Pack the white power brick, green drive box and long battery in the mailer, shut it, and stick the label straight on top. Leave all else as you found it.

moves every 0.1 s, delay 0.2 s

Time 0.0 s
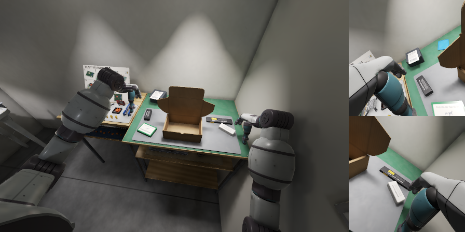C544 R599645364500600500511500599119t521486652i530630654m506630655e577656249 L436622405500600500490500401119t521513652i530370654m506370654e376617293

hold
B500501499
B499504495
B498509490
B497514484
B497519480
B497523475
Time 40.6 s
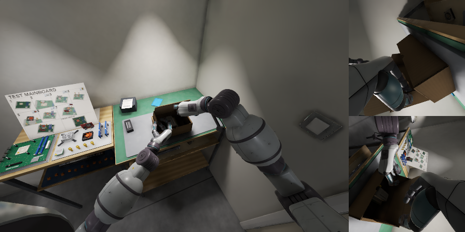C544 R516609374504565576400505502038t521523653i530581655m506581653e609631275 L475640378465495593406500465009t521462653i528444653m506423653e403656228

R484482498488516499500i500509500m500509500 Lt501486496i501509496
R484483500488516500500t500496500
R483485503489516501500t500501500
R483487505489515501500
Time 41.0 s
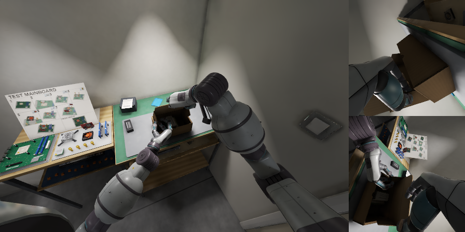C544 R510600371522576561403508524069t521509653i530598655m506599654e594628291 L475640379465495593406500465009t521462653i529444653m506423653e403656228

R483489507489515502500t500503500e476477531
R482491508489516502500e490468532
R483493511490516503500t500503500e496464530
R483495512490515504500t500503500e497466526
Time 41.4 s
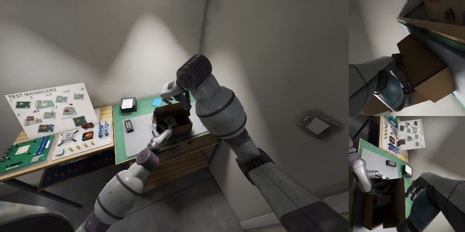C544 R503595372532585541411512544070t521510653i530600655m506600654e581621304 L475640378465495593406500465009t521463653i530445652m506423653e403656228

R483498514490515505500t500503500e498468523
R482500515490516505500t500503500e498469520
R482502516491516506500e497470518
R483503516492516506500e498472516
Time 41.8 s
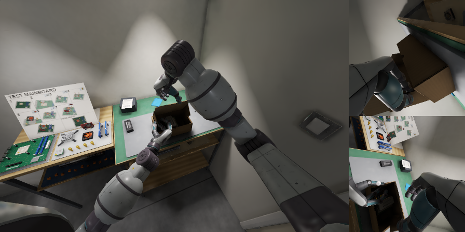C544 R497593375535591522421516560067t521513653i530600655m506600654e579606316 L475640378465495593406500465009t521463653i530445652m506423653e403656228

R483506517492515507500e498474514
R482507518492515507500e498475512
R482509518493516507500e498476510
R483512517494516508500e499479509
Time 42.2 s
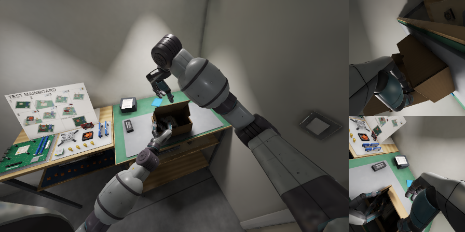C544 R488594382530595499438520576065t522515653i530600655m506600654e577593323 L475640378465495593406500465009t522463653i530445652m506423653e403656228

R484515516494516509500e501482507 Lt502485496i499507497
R486518514494516508500e502485505
R491520506496512506500e507492501
R497522495498508505500e510505496
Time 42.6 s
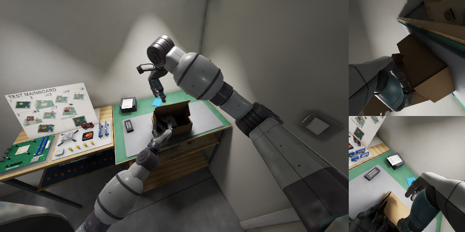C544 R480599389518597483456524587065t522515653i530600655m506600654e576583328 L475641378465495593406500465009t522463653i530445652m506423653e403656228

R503522486e513515492
R506520482e514516490
R507521483501500501500
R505523486502500501500
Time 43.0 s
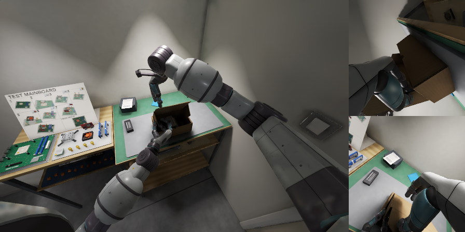C544 R478608387509597477467525591064t521516653i530600655m506600654e579584327 L475641378465495593406500465009t522463653i530445652m506423653e403656228

R504521491504500501500
R502514494507500503500
R501509496509499504500
R501508497510499503500t500498500e510519487
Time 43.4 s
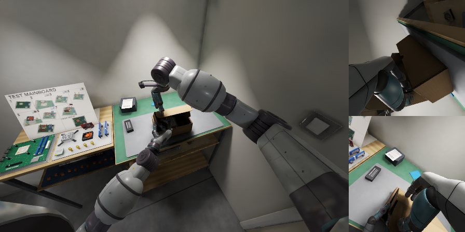C544 R480615382508597479467523592064t521516653i530600655m506600654e584590323 L475641378465495593406500465009t523462653i530444653m506423653e403656228

R501509498510500503500e508521487
R500511499509500504500
R499515502508500503500
R499517505506500502500
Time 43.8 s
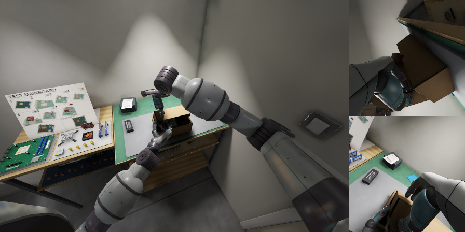C544 R480618382504600491466510593064t521516653i530600655m506600654e588596318 L475641379465495593406500465009t523462653i530444653m506423653e403656228

R497519507501499500500
R497518509497499499500t501499501
R497512506
Rt501501500 L500500500
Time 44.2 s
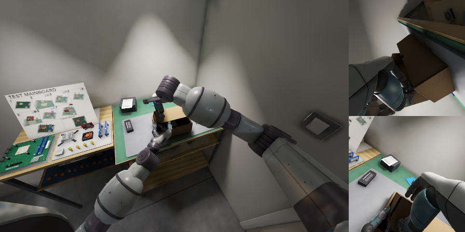C544 R479624384500600499466501594065t521515653i530600655m506600654e590600315 L475641378465495593406500465009t523463653i530444653m506423653e403656228

Rt501501500i500499500
R501502501t501507500i500496500m500498500
Rt501507500 Lt500489497i499506497
L500500500t500496499i500502499
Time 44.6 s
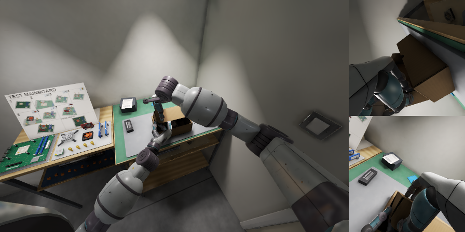C544 R478627385501600496465504594068t521512653i530600655m506600654e588601316 L475641378465495593406500465009t523463653i530444653m506423653e403656228

L500500497t500501500i500499500
L504500486m500499500
L509500472t500499500i500497501m500498500
L511500458t500499499
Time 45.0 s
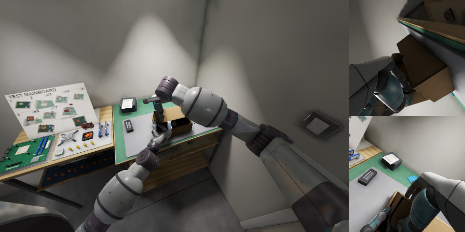C544 R478627385501600496465504594066t521513653i530599655m506599654e588601316 L475641378465495593406500465010t523464653i530445652m506423653e403655228

R501502500t501506500i500498500 L508499454499499499500t500501499i501491503m500496500
R502508501500501499500t500504500i500499500 L490498469495495496500t500502500i501488504m500496500
R502514503501503500500t500502500i500499500m500500499 L472498490490492492500t499501501i501487503m500497501
R502519503503502501500 L465499505488490490500t499499501i500487502m500499501
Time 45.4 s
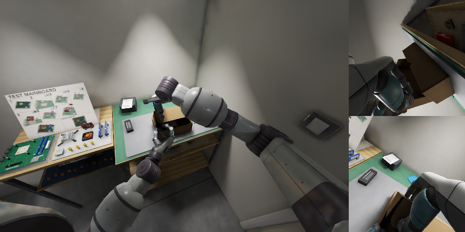C544 R478627385501600497465503594065t521514653i530599655m506599654e588601316 L478641363465496594406500465012t523465652i530446652m506420653e405655214

R501521502505501501500t500502500i500501500 L467500511488490489500t499497500i500485501m500501501
R502517499506500501500t500505500i500499500m500500501 L471500513489490488500i500484501
R502512497507500502500t499507500i500498500m500499501 L474499514489490487500i500488500m500502500
R503510497507500502500 L474499516490490487500t500499500m500502500
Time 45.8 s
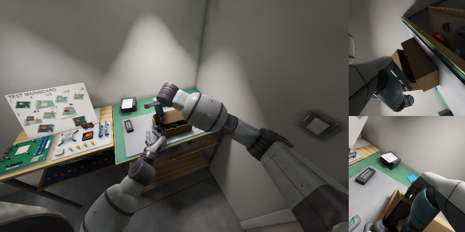C544 R479633386500600501468499595067t521512653i530599655m506599654e590605313 L465641361454516587412505453020t522465653i530433655m506418654e400653213

R502510497506499502500 L474500519491490487500m500502500
R502510497506499502500e510507490 L475501521491490486500
R502511497506500502500 L476500522492491485500
R503512496506500502500 L477499523493491485500
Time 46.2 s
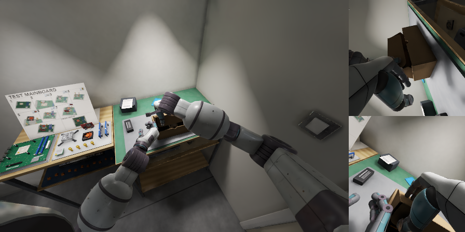C544 R479636385497599511468489594066t522514654i530599655m506600654e593609309 L453642368447537576422514439023t522464653i530421655m506420654e401654221

R503512494505500502500t499504500 L477500523494491485500
R505512492t500501500i500499500m500499500 L477500524495490484500
R507511491498500500500t500499500i500499500m500499500 L477500524496490484500
R509506492495500498500i500499500m500498500 L478499525497491484500
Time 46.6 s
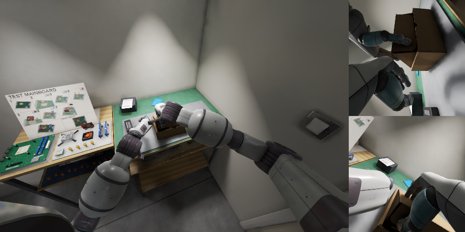C544 R480639384494598520469479593066t521514654i530599655m506601654e597613304 L445642375448555566433521429023t522464653i530421655m506421654e404656230

R509501492492500497500t500501500i500499500m500497500 L479499525498491484500
R509499493490500496500t500499500i500501500m500498500 L479499525499491484500
R509499493490500496500t500499500 L479499525500491484500
R509499493490500496500t500501500m500497499 L479499525501491484500
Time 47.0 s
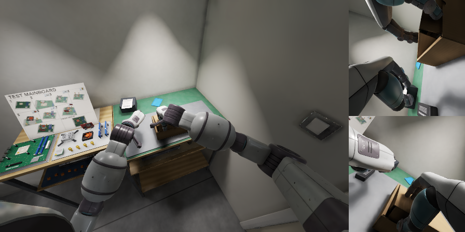C544 R482642380494598518468481593070t521512654i530600655m506604655e599613302 L435643385455570555450531419023t522464653i530421655m506421654e409657239

R509499492491500497500t500501500 L479499526502491484500
R513502491492500497500m499496499e507492502 L479499526503491484500
R517505490493500498500 L479499525504491484500
R518508491494500498500 L480499525505491485500e514500516
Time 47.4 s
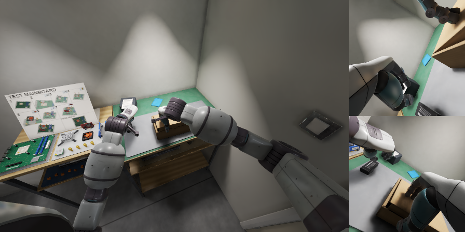C544 R487641376499600503468497595070t521512654i530601655m506604654e600610304 L426643397468581550473542414023t522464653i530421655m506421654e416658247

R516510492496500498500 L480500525506490486500e502498515
R513509495497500499500i500498500m500501501 L479500526507490486500e503498514
R510507498498499499500 L479501526507491486500e503497514
R508497504499495499500 L483501524506493489500e498496512
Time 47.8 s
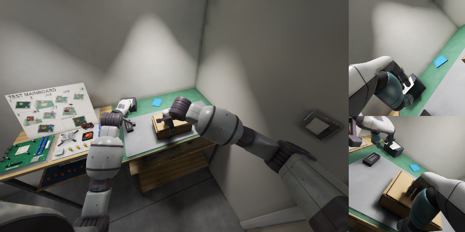C544 R493643371502600495468505594069t521512654i530602655m505601654e604609302 L417643408481584551496552414023t522464653i530421655m506421654e420658254

R506489509499491499500i500498500m501498500 L487503520505495493500e498497510
R507487515499486500500t500504500i500496500m501494500 L493503512503497497500e502499505
R509491518500482500500t500508500i500493500m500491500
R511493519500481500500t500511500i500490500m500489500
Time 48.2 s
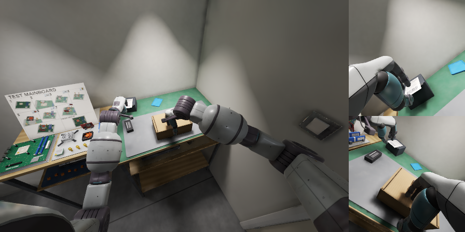C544 R497642372503600494461507592069t521512654i530601655m505602655e608606302 L410644418489582556514558419023t522464653i530421655m506421654e420656260

R510496518500481500500t500511500i500489500m500489500
R509496519500481500500t500510500i500489500m500489500
R509496520500481500500t500510500i500489500m500489500
R510496520500481501500t500511500i500494500m500494500
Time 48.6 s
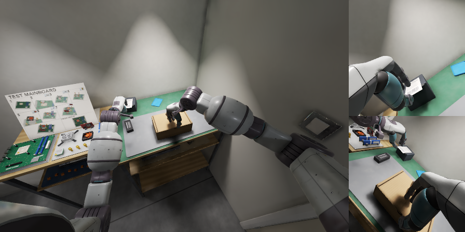C544 R501639380505600495438507578047t522523654i530590655m506590655e611600304 L410644420489581557515558420023t522464653i530421655m506421654e420656261

R510497519500481501500t500511500i500494500m500494500
R510497519500481500500t500502499i500497499m500498499
R509495519500481500500t500506498i500492499m500495499
R509495519500480500500t500502500i500498500m500498500
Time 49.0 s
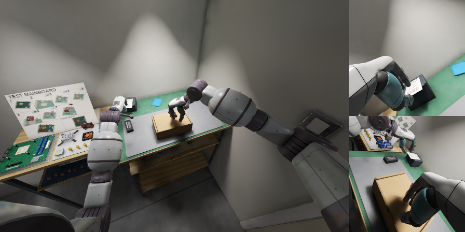C544 R506638388506600497418507557025t522535654i530580655m506580655e612595307 L410644420489581557515558420023t522464653i530421655m506421654e420656261

R509495519500480500500t500505499i500498500m500499500
R510495519500481499500t501510498i500496498m500498499
R510494519500481499500t499500500i500501500m500501500
R509492519500481500500t499498501m500501501
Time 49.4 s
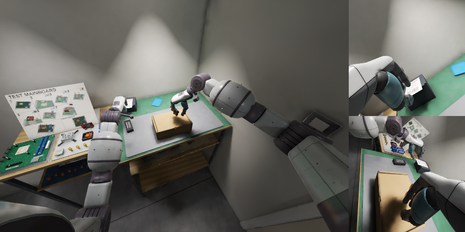C544 R509636395506600499406507535016t522539653i530575654m506576654e608591311 L410644420489581557515558420023t522464653i530421655m506421654e420656261

R509494518500482500500m500501501
R508495515500485499500
R506496511501488499500
R503497506
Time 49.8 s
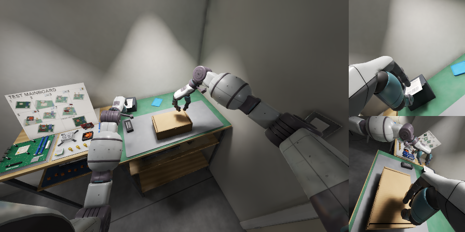C544 R514633404506600501400506504016t521540653i530576654m506577655e601587317 L410644420489581557515558420023t522464653i530421655m506421654e420656261

R501499502500498500500
hold
hold
hold
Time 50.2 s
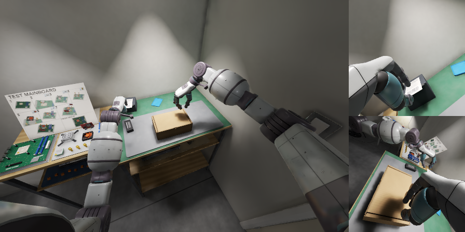C544 R515631407507600502400507493016t521540653i530576654m506577655e597585320 L410644420489581557515558420023t522464653i530421655m506421654e421656261

hold
hold
R501501499 L501501500
hold
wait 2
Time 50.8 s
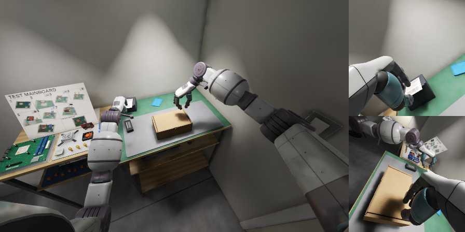C544 R516632407507600502400507493016t521540653i530576654m506577655e597585320 L410644420489581557515558420023t522464653i530421655m506421654e421656261

hold
Le483497497
Le465492496
Le457489496
Le458487497
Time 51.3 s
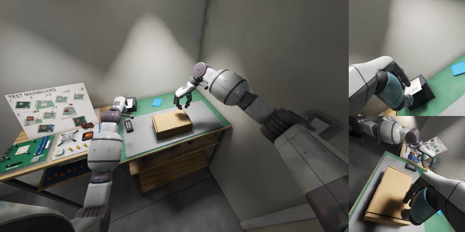C544 R516632407507600502400507493016t521540653i530576654m506577655e597585320 L410644420489581557515558420023t522464653i530421655m506421654e418656260

Le458485498
Le459482500
L500500500e459480501
Le460479502
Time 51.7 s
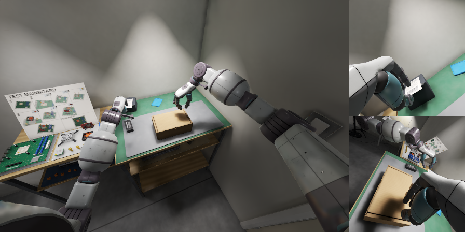C544 R516632407507600502400507493016t521540653i530576654m506577655e598585319 L410644419488581557515558420023t522464653i530421655m506421654e401650259

Le462477503
L500500500e463475504
R500498501 Le465473506
Le466473506
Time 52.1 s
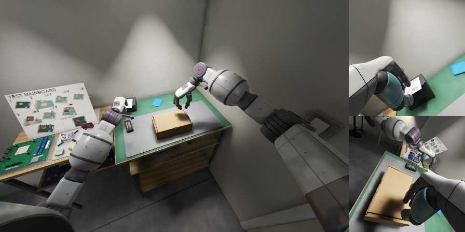C544 R516632407507600502400507493016t521540653i530576654m506577655e597585319 L410644419488581557515558420023t522464653i530421655m506421654e385642260

Le468472508
Le470471509
L500499500e472469510
Le474469510
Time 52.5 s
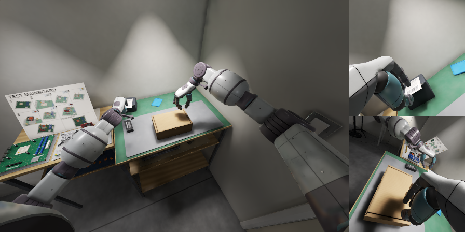C544 R516632407507600502400507493016t521540653i530576654m506577655e597585320 L410644420488581557515559420023t522464653i530421655m506421654e371631264

Le476469511
L500501500e478469512
Le480469512
Le483470511
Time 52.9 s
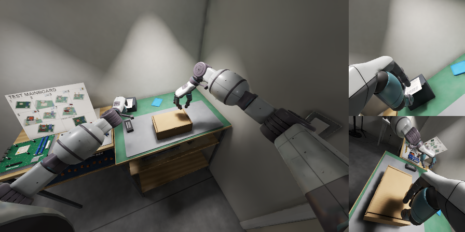C544 R516632407507600502400507493016t521540653i530576654m506577655e597585320 L410644420488581558515559421023t522464653i530421655m506421654e360618268

hold
Le495491503
hold
hold
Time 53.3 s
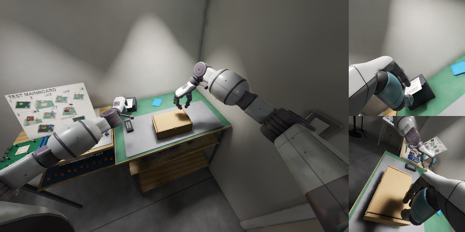C544 R516631408507600502400507493016t521540653i530576654m506577655e597585320 L410644420488581558515559421023t522464653i530421655m506421654e354607272

L500499500
hold
L499503501503500500500
L499506504507500501500
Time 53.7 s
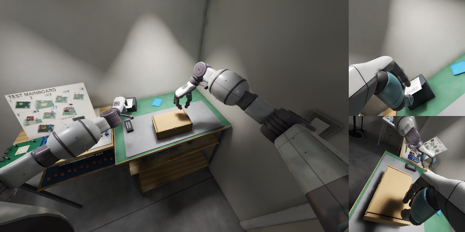C544 R516631407507600502400507493016t521540653i530576654m506577655e597585320 L410644420489581558515559420023t522464653i530421655m506421654e353606273

L498510505511500502500
L498511507514500503500
L497513507514500503500
L497513507514500503500
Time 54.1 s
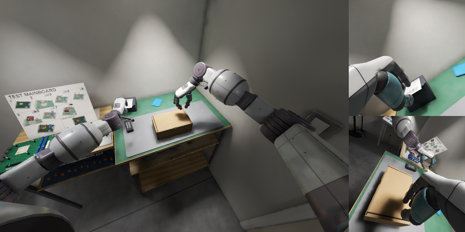C544 R516632407507600502400507493016t521540653i530576654m506577655e597585320 L410646421488577563514564424023t522464653i530421655m506421654e356611271

L496512509514500502500e521526494
L496511513512500502500
L497509516508500502500
L497505518
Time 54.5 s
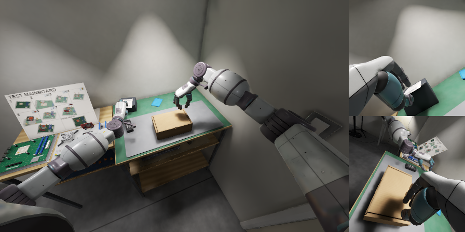C544 R516631407507600502400507493016t521540653i530576654m506577655e597585320 L408650424485563577511578438023t522464653i530421655m506421654e364623267

L497502514
hold
hold
Li500502500
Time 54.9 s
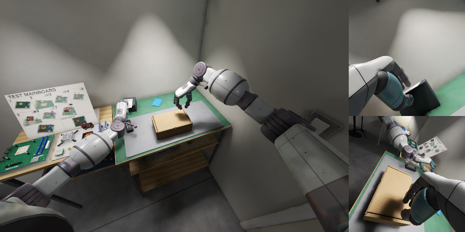C544 R516631407507600502400507493016t521540653i530576654m506577655e597585319 L406653432484555582510584446023t522464653i530421655m506421654e370627270

Lt500497500i500505500m500504500
Lt500496500i500506500m500505500
Lt500496500i500506499
Lt500496500i500506499m500505500
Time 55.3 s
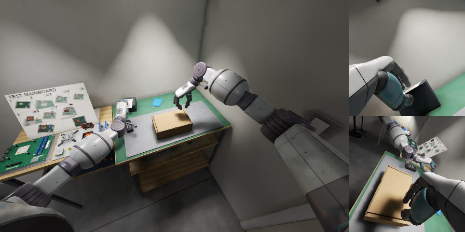C544 R516631407507600502400507493016t521540653i530576654m506577655e597585320 L406653432484555582510584446022t522464653i530422655m506421654e370627270

Lt500496500i500506500m500505500
Lm500505500
Lt499496500i500505500m500505500
Lt499496500i500499499m500505500
